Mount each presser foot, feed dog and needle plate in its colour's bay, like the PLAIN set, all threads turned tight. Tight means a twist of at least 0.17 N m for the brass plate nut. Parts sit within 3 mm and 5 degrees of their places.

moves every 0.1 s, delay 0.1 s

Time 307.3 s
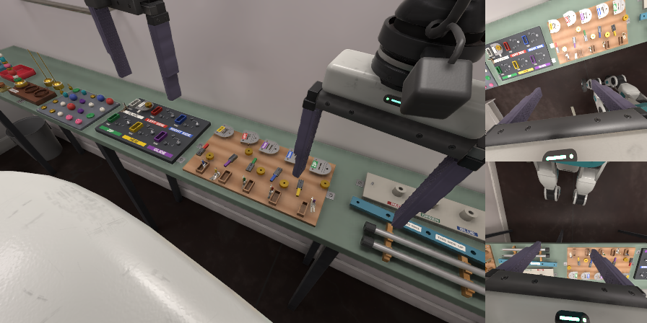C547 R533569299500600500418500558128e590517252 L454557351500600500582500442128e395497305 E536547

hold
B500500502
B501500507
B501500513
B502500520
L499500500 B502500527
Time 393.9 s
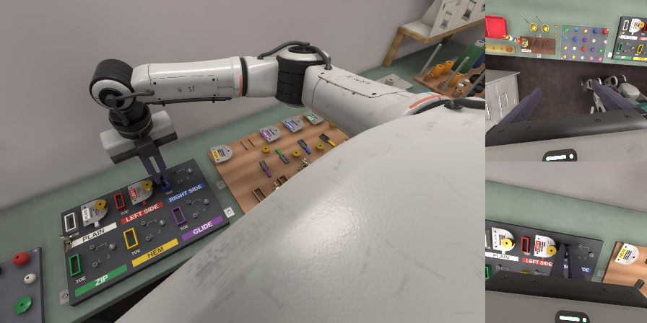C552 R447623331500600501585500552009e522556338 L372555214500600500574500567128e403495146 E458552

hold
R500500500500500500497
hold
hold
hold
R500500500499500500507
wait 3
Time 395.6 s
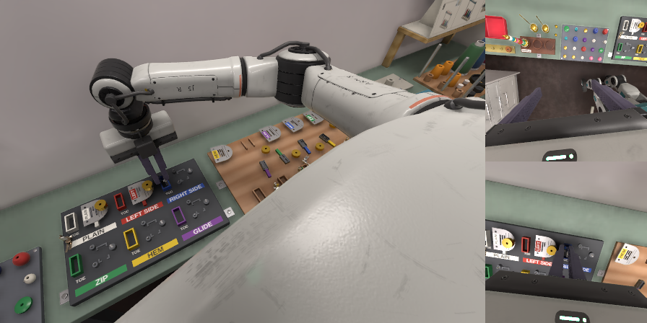C552 R447623331500600500585500552011e522556338 L372555214500600500574500567128e403495146 E458552

hold
hold
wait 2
R500500500500500500496
hold
hold
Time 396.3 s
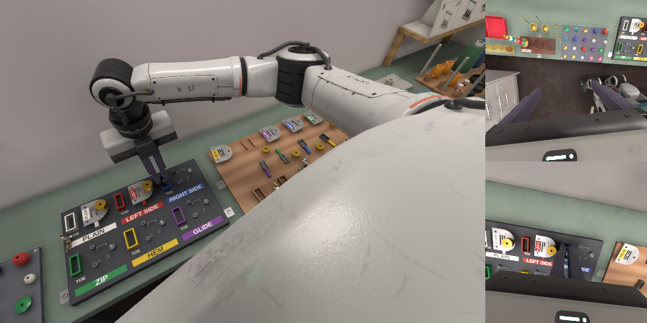C552 R447623331500600500585500552008e522556338 L372555214500600500574500567128e403495146 E458552

R500500501500500500509
hold
hold
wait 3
R501500500500499500510
R501500500500499500507
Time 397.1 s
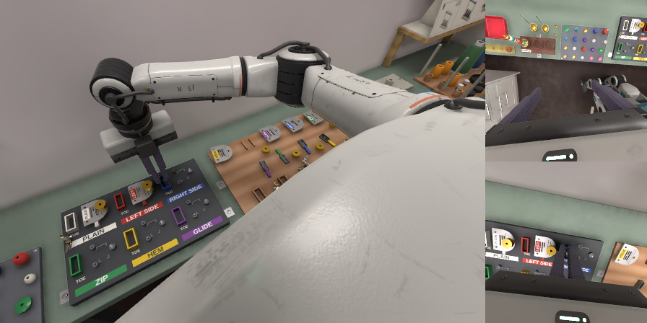C552 R447623331500600500585500552009e522556338 L372555214500600500574500567128e403495146 E458552

R500500500
hold
hold
R500500500500500500496
hold
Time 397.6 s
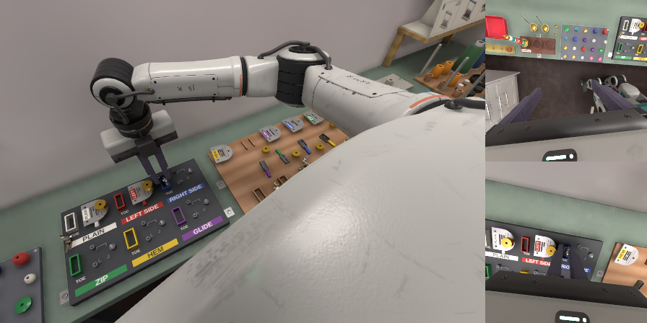C552 R447623331500600500585500553015e522556338 L372555214500600500574500567128e403495146 E458552

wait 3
R500500500500500500497
hold
R500500500500500500497
hold
hold
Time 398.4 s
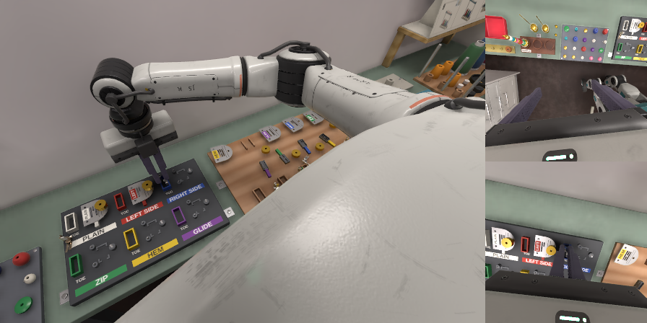C552 R447623331500600500585500553009e522556338 L372555214500600500574500567128e403495146 E458552

hold
R500500500500500501500
R500499500499500503500
R501499500497500506500
R501500500496500507500
R500500500496500507500
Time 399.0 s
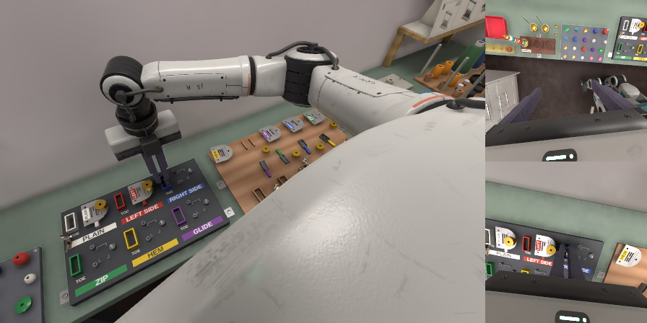C552 R447622331494600497585507553009e526557339 L372555214500600500574500567128e403495146 E458552

R500500500496500506500
R500499500497500504500
hold
hold
hold
R500501500502500498500
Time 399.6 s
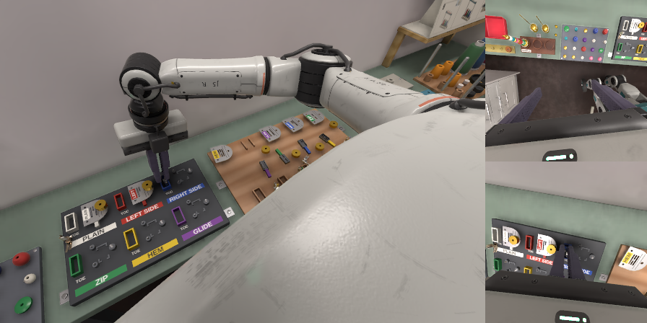C552 R447622331486599493584516552009e532558340 L371555214500600500574500567128e403495146 E458552

R500501500503500495500
R499500499504500493500
R499500500504501492500
R500501500504500492500
R500501500504500494500
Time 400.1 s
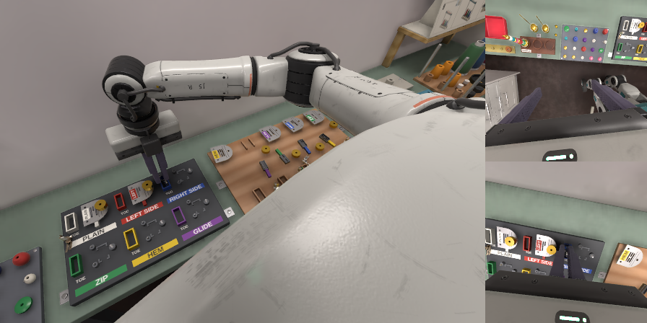C552 R447622331495600498585505553009e525557339 L372555214500600500574500567128e403495146 E458552

R500500500503500496500
hold
R500500500501500499500
hold
hold
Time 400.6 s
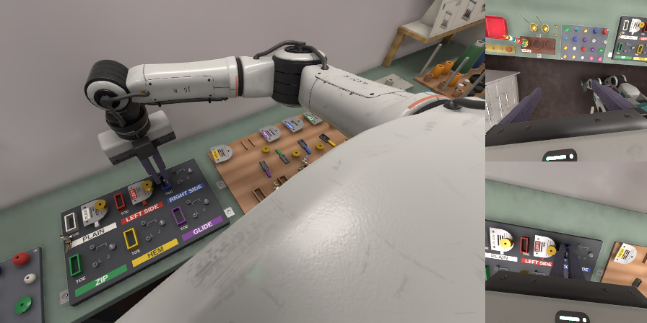C552 R447623331502600502585497553009e520556338 L372555214500600500574500567128e403495146 E458552

hold
R500500500499500500500
hold
hold
R499500499500500501500
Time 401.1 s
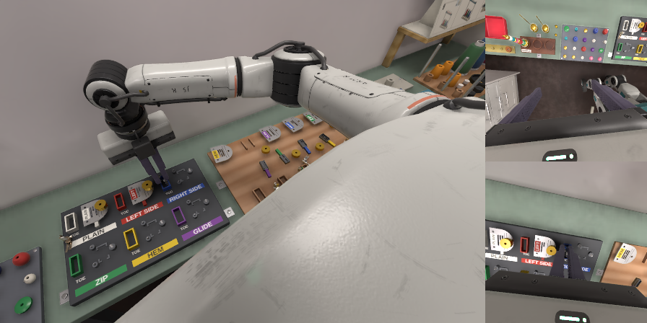C552 R447623331503600502585497553009e520556338 L372555214500600500574500567128e403495146 E458552

hold
hold
hold
R499500500499500501500
hold
hold
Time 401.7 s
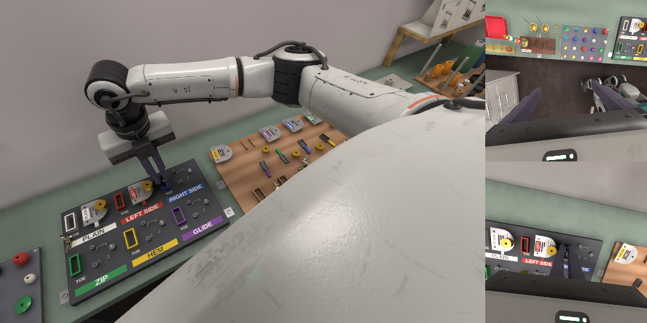C552 R447623331502600501585498553009e521556338 L372555214500600500574500567128e403495146 E458552

hold
R499500499500500501507
hold
hold
hold
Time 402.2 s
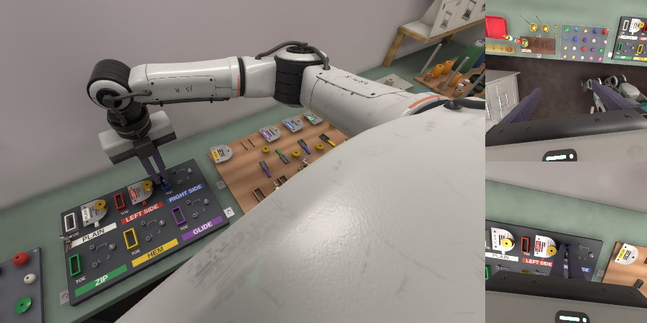C552 R447623331501600501585499553009e521556338 L372555214500600500574500567128e403495146 E458552

hold
hold
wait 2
R501500501500500499500
R501500501501500498500
hold
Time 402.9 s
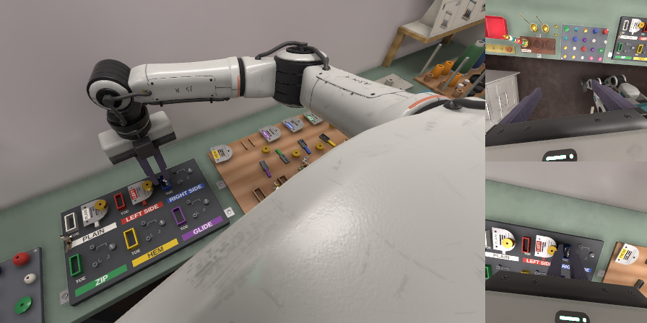C552 R447623331501600501585499553016e521556338 L372555214500600500574500567128e403495146 E458552

hold
hold
R501500500
hold
hold
hold
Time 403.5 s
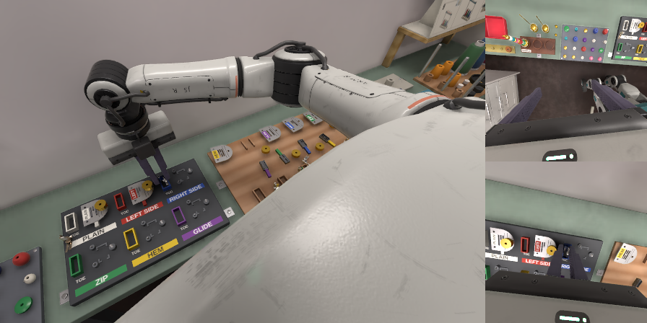C552 R447623331502600502585497553016e520556338 L372555214500600500574500567128e403495146 E458552

R500500500500500500497
R500500500500500500497
hold
R500500500500500500497
R500500500500500500497
hold
R500500500500500500497
hold
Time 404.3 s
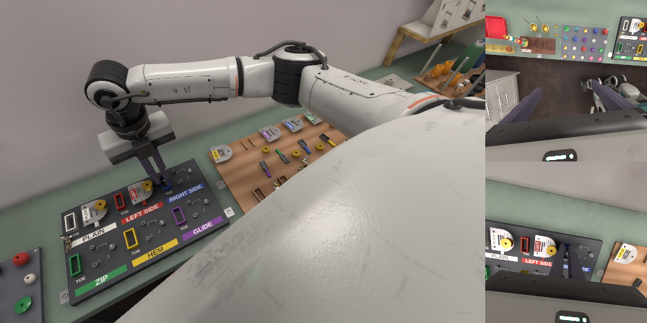C552 R447623331502600502585497553010e520556338 L372555214500600500574500567128e403495146 E458552

hold
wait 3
R500500500499500501500
hold
R500500500499500501500
hold
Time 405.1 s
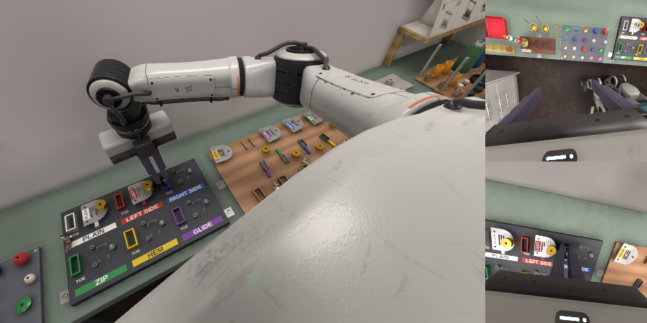C552 R447623331501600501585499553008e521556338 L372555214500600500574500567128e403495146 E458552

hold
hold
R500501501
hold
hold
R500501500
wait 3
R499500499
hold
hold
R500500500500500500507
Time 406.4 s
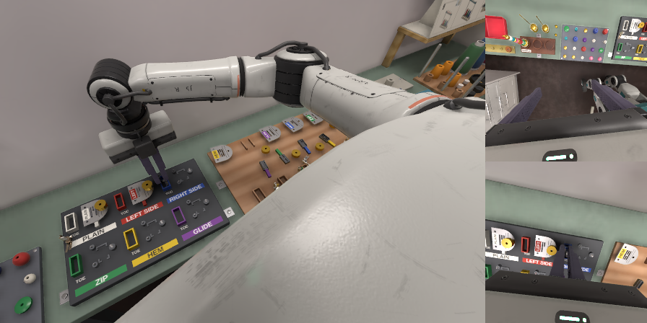C552 R447622331501600500585499553008e521556338 L372555214500600500574500567128e403495146 E458552

hold
hold
hold
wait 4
R500495500
R501489500
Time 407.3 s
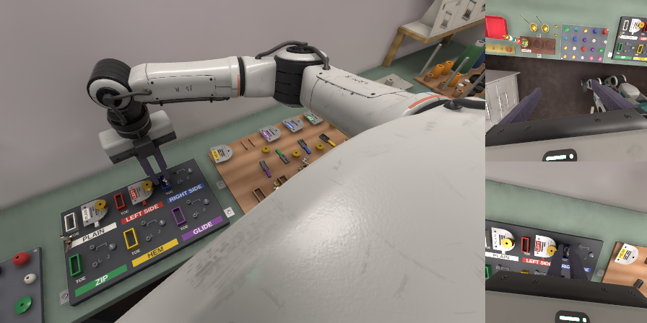C552 R447622331501600500585499553015e521556338 L372555214500600500574500567128e403495146 E458552

R506482502500497500500
R515479505500493500540
R531484511500487500540
R547493515500481500540
R558499518500477500540
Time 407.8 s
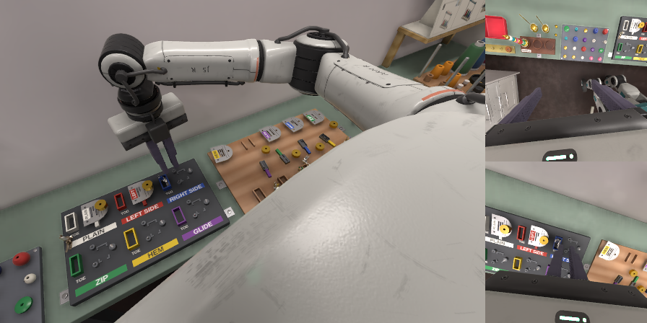C552 R457614334500600501576499565015e528552341 L372555214500600500574500567128e403495146 E458552

R562501519500474499540
R563500520499473499524
R564500520499473499500
R564500520500474499500
R564501520500474499500
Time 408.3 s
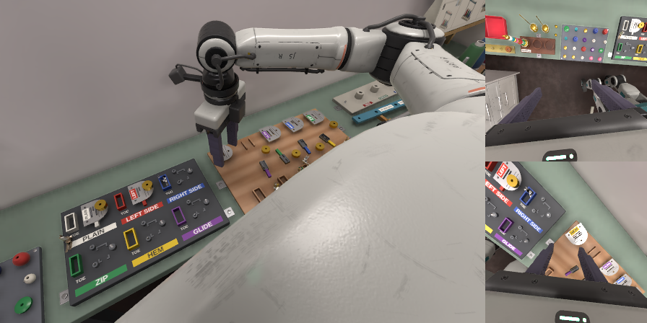C552 R491614345500600501537499593063e563548342 L372555214500600500574500567128e403495146 E458552

R564503520499473499500
R564506520499473499500
R564508520500473499500
R562510520500474499500
R556510518500476500500
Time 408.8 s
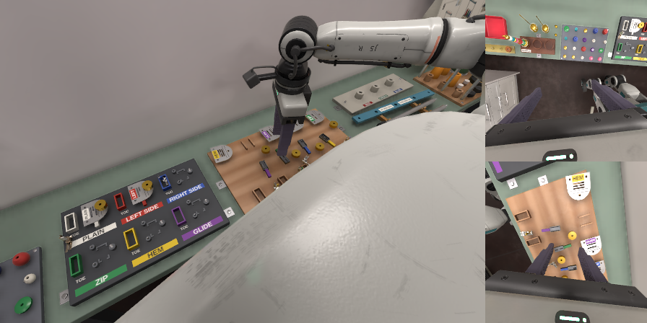C552 R525617356500600501488499599063e593540329 L372555214500600500574500567128e403495146 E458552

R547509516500479500500
R531506510500486499500
R516504505500493499500
R506502502
hold
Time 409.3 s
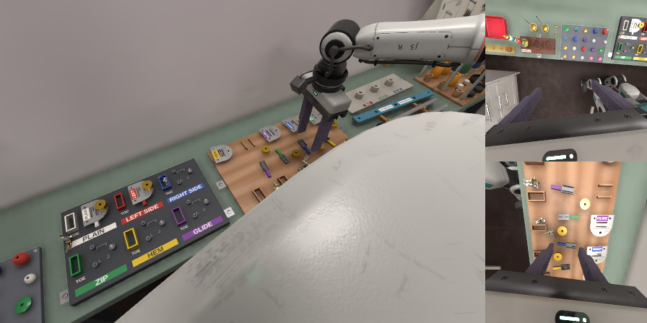C552 R543620362500600501462499593063e603534320 L371555214500600500574500567128e403495146 E458552

hold
R499501500
R499503500
R499507500
R500510501
R500512501
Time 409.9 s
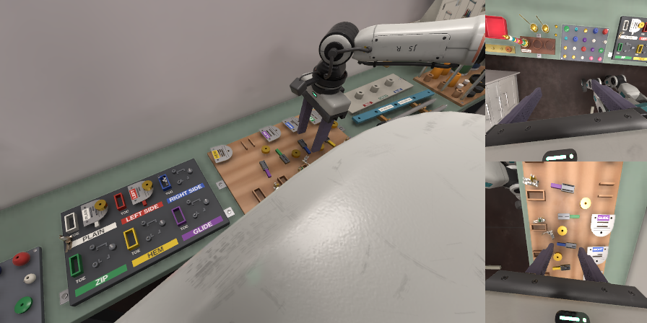C552 R543622362500600500462500593063e603534320 L372555214500600500574500567128e403495146 E458552

R500512500
R500508500
R500504500
hold
hold
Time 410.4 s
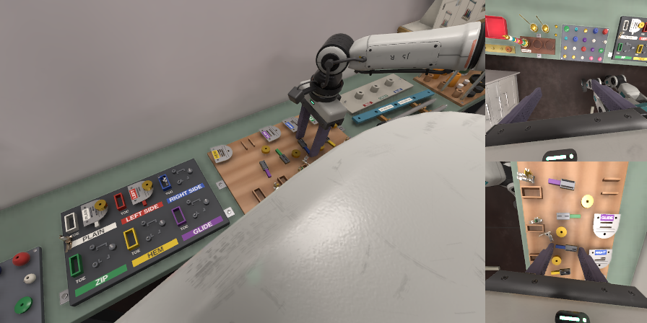C552 R543627362500600501462500593063e602535321 L372555214500600500574500567128e403495146 E458552

R500500500500499500495
hold
hold
hold
R500500500500500500495
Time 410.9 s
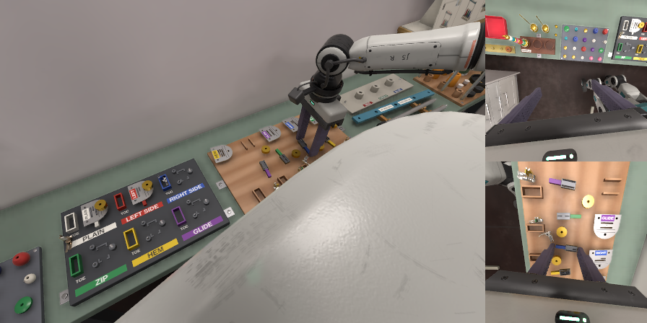C552 R543627362500600501462500592058e602535321 L372555214500600500574500567128e403495146 E458552

hold
R500500500500500500495
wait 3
R500495500
R499488500
R496477499
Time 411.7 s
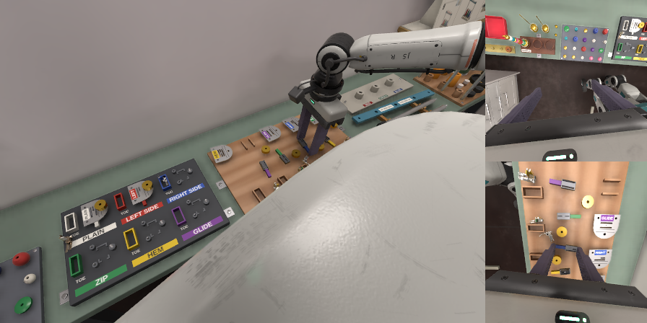C552 R543625362500600501462500592054e602535321 L372555214500600500574500567128e403495146 E458552

R491469497500500499500
R477472491500499498500
R462479486499498498500
R450489483499498497500
R443497481500498497500e458517532
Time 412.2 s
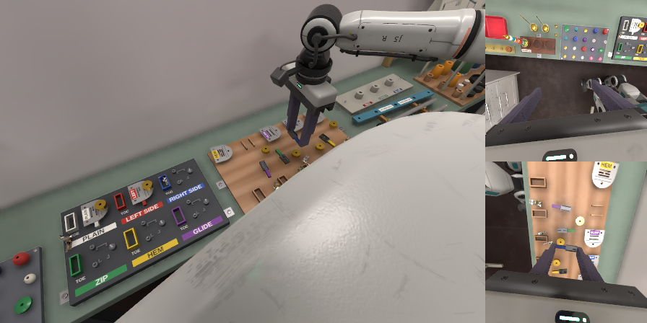C552 R531612358503600500460501592054e599536324 L371555214500600500574500567128e403495146 E458552

R440500479500497497500e449516532
R440500479500497497500e446516528
R440501479500497497500e441515524
R440500479500497498500
R440500479500497498500
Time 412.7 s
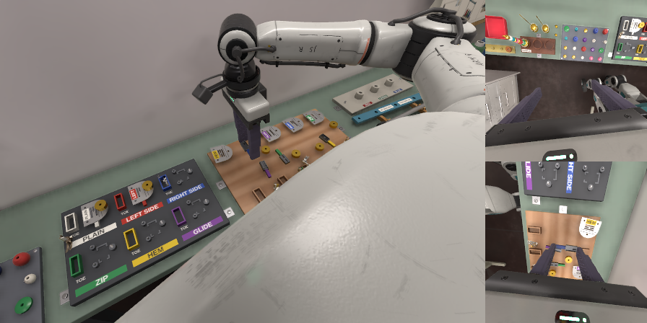C552 R498612346509600500456504589054e571546340 L372555214500600500574500567128e403495146 E458552

R440500479500498497500
R442500480500498497500
R445501480500497498500
R457504484501498499500
R471508490501498499500
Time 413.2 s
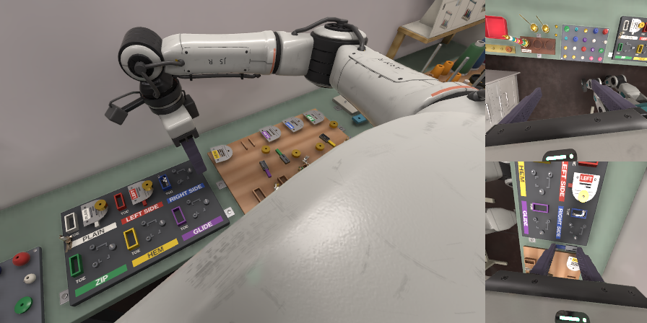C552 R468613335515599500452507587054e535550343 L372555214500600500574500567128e403495146 E458552

R485516495
R495522498
R499519500
R500512500
hold
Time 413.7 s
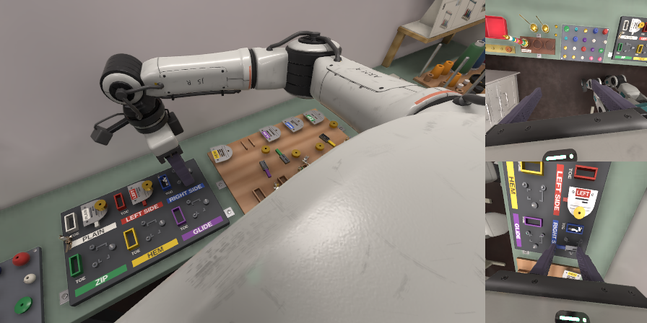C552 R462621333516599501451507587054e526553340 L372555214500600500574500567128e403495146 E458552

hold
hold
hold
R499501501500500499500
R499502502
R500504501500501499500
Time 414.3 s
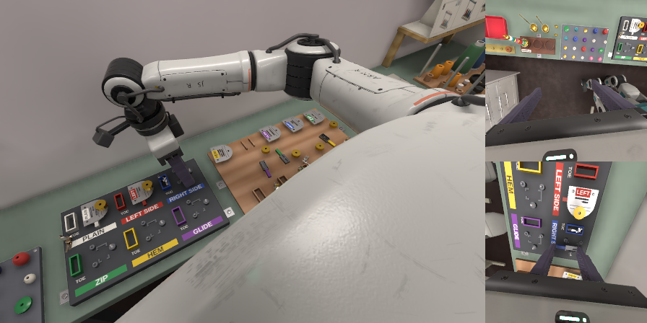C552 R462622334517599501451507587054e526554340 L372555214500600500574500567128e403495146 E458552

R500505500
R500505500
R499502500
R498500500
R496500501
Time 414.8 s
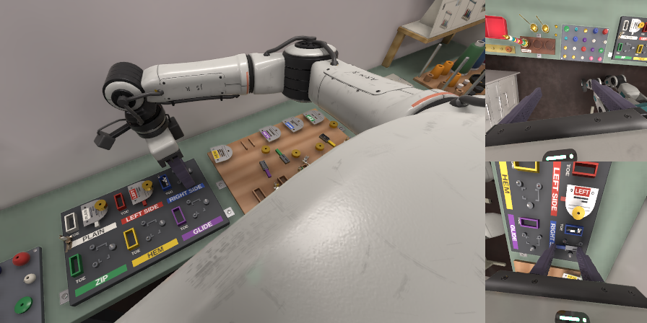C552 R461624334517599501452507587054e525555340 L372555214500600500574500567128e403495146 E458552

R497501501500500504500
R499501501500500509500
R499502500500500511500
R499502500500500510500
R500501500500500506500
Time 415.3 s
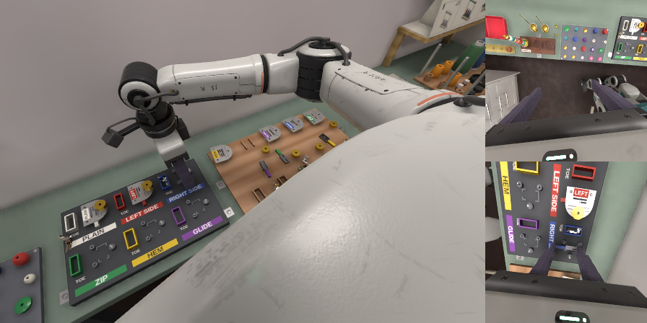C552 R461625334506600501451502587054e531556341 L371555214500600500574500567128e403495146 E458552

hold
R500500500
hold
R500500500500500501500
hold
hold
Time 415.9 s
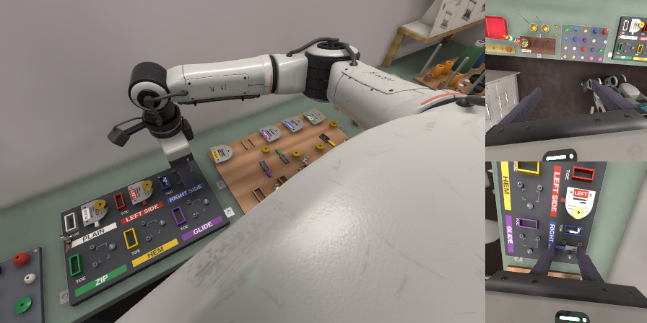C552 R461625334502600501451500587054e535556341 L372555214500600500574500567128e403495146 E458552

R500500500500500500510
R500500500500500500507
hold
hold
hold
hold
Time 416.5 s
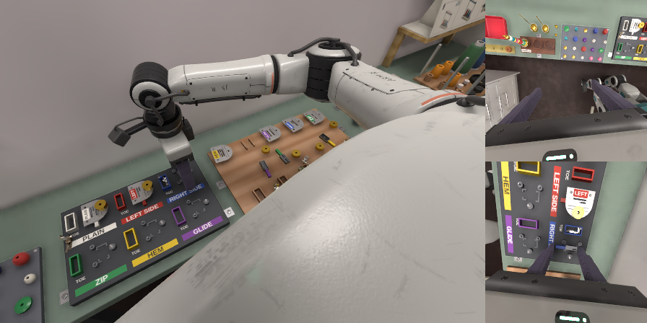C552 R461625334501600501451500587061e535556341 L372555214500600500574500567128e403495146 E458552

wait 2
R500495500
R501489500
R502479501
R505473503500500500506
R515478511
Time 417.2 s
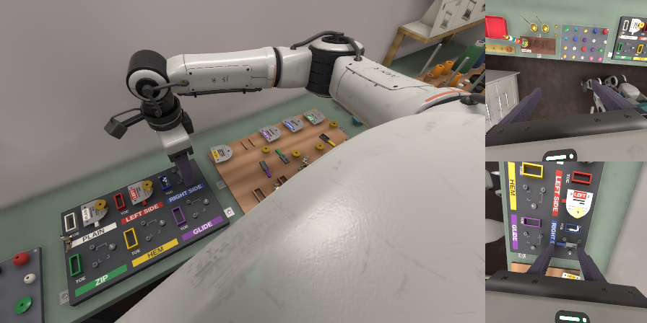C552 R462619334501600501451500587061e535554342 L372555214500600500574500567128e403495146 E458552

R528489519
R540496527499499500500
R548499531
R551500533500499500500
R552500534500499500500
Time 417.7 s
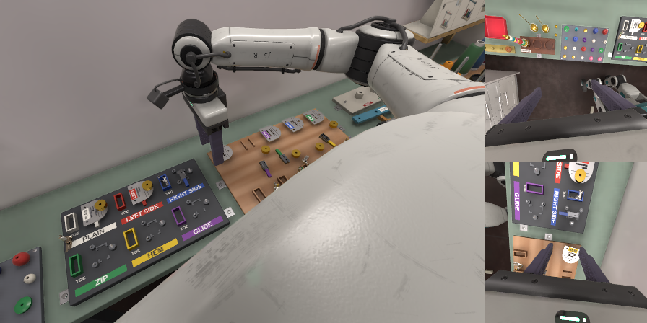C552 R481614347501600501450500587067e553550343 L372555214500600500574500567128e403495146 E458552

R552500534
R552501534500499500500
R552504534
R552506534500499500500
R552508535
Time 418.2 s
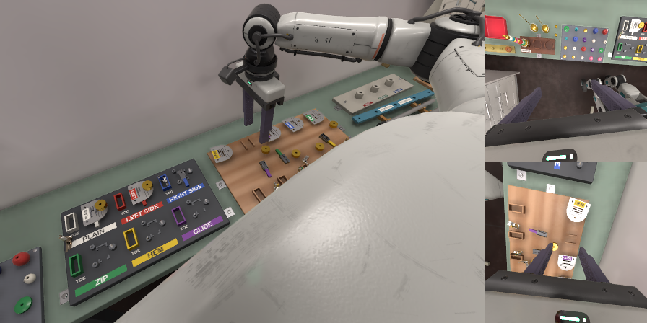C552 R509615366500600500449500586067e577545338 L372555214500600500574500567128e403495146 E458552

R551510534500499500500
R546510530
R539509525
R525507517500499499500
R513504509
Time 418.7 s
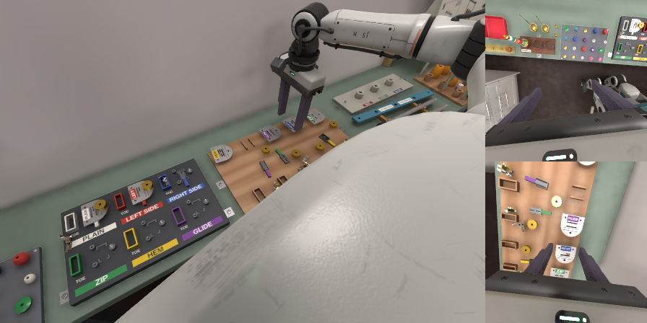C552 R534620382500600500447500585067e589542332 L372555214500600500574500567128e403495146 E458552

hold
R501500501
R500500500501500500500
hold
hold
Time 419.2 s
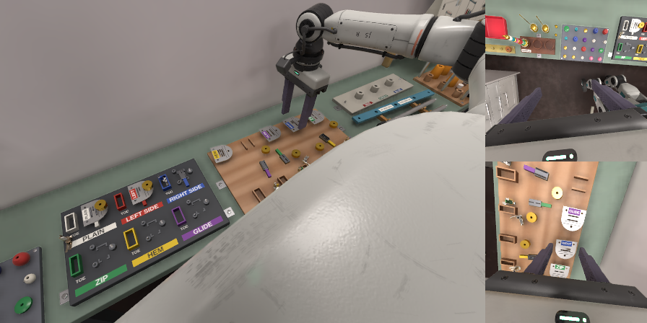C552 R536621383500600500447500585067e589542331 L372555214500600500574500567128e403495146 E458552

R499502500
R499505500
R500509500
R500512500
R500510500
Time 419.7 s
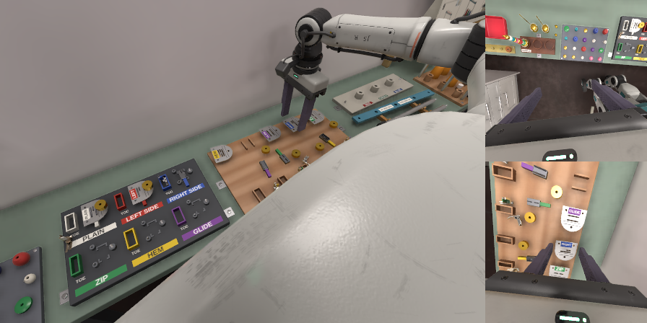C552 R536623383500600500447500585067e589542332 L372555214500600500574500567128e403495146 E458552

R500506500
hold
R500501500
R500500500500500500495
hold
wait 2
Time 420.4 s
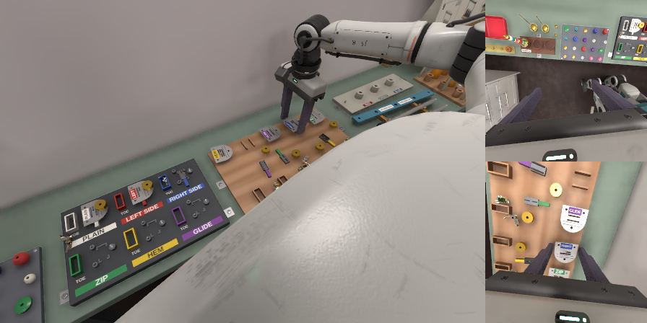C552 R536626383500600500447500585067e589543332 L372555214500600500574500567128e403495146 E458552

hold
R500500500500500500495
hold
R500500500500500500495
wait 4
R499495499
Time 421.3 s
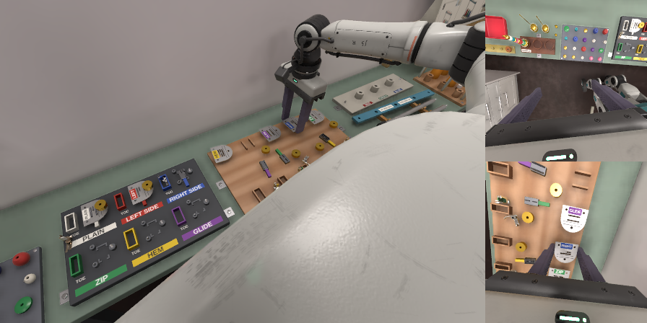C552 R536626383500600500447500585057e589543332 L372555214500600500574500567128e403495146 E458552

R496489497
R485478491
R473472484e494493505
R459477476499501500500e486498509
R450487470
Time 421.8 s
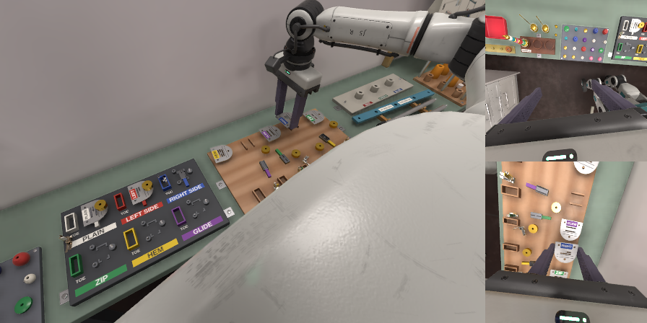C552 R527616378500600501447499585057e588541332 L371555214500600500574500567128e403495146 E458552

R446496467500501500500
R444499467500501500500
R444499466
R444500466500501500500
R445500466
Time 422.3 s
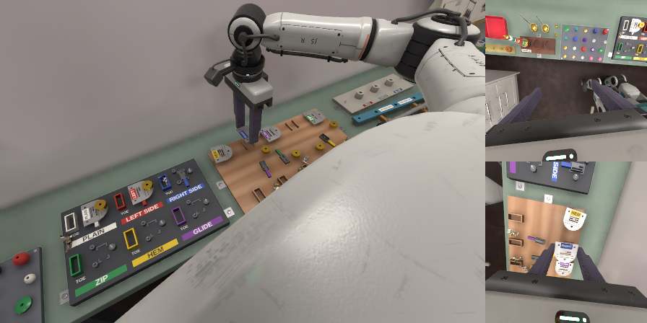C552 R497614360501600500449500586057e572546340 L372555214500600500574500567128e403495146 E458552

R445500466500501501500e451505509
R444500467e450504506
R446500467499501501500e448506502
R451501470
R459503475500501500500
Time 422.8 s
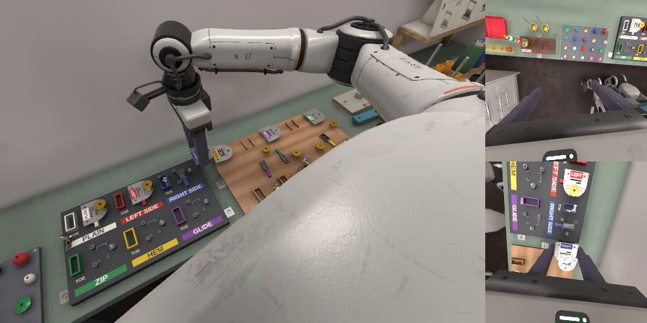C552 R468614342501600500450501587057e545550344 L372555214500600500574500567128e403495146 E458552

R473511484
R486518492
R496517497500500501500
R500511499
R500505500
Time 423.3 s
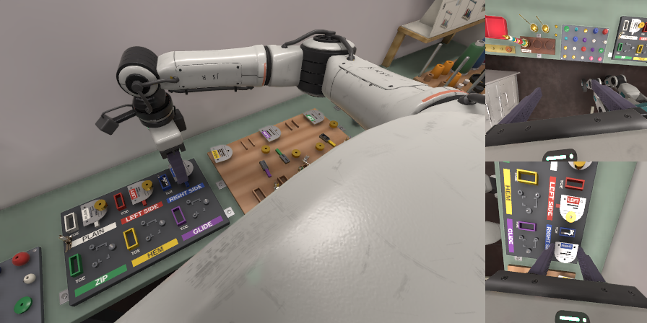C552 R457620335501600500451500587057e532554342 L372555214500600500574500567128e403495146 E458552

hold
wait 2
R500501500
hold
R500502500
R500503500
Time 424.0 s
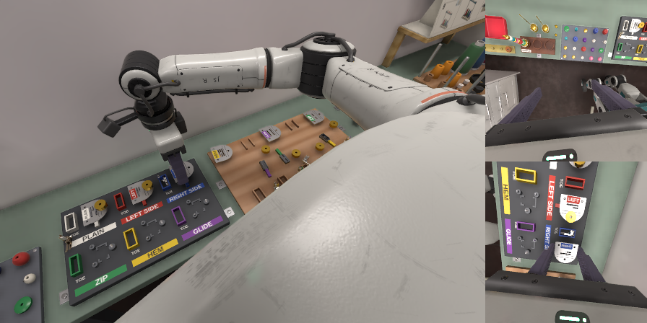C552 R457622335500600500451500587057e532554342 L372555214500600500574500567128e403495146 E458552

R500504500
R500504500
R500504500
R500503500
R500502500
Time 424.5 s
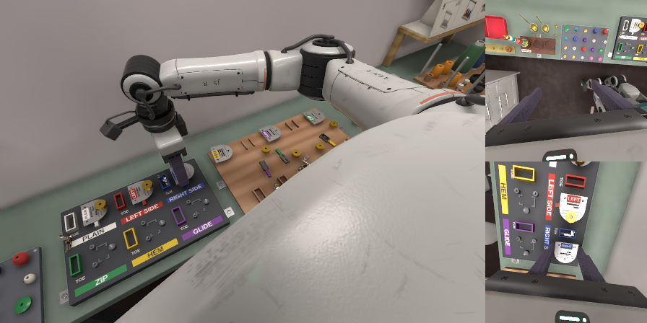C552 R457624335501600500451500587057e532555341 L372555214500600500574500567128e403495146 E458552

R500501500
hold
hold
R500501500500500500510
R500501500500500500507
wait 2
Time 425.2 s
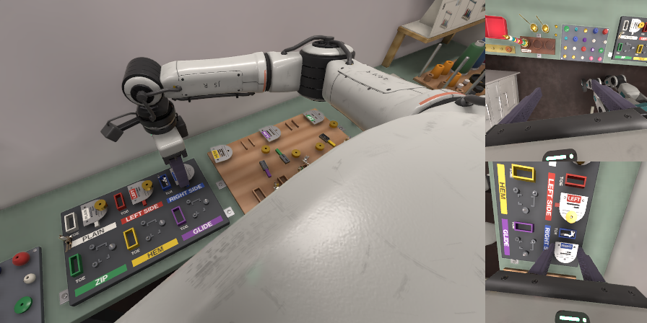C552 R457624335500600500451500587059e532555341 L372555214500600500574500567128e403495146 E458552

hold
hold
R500500500
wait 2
R500495500
R501488501
R503479502
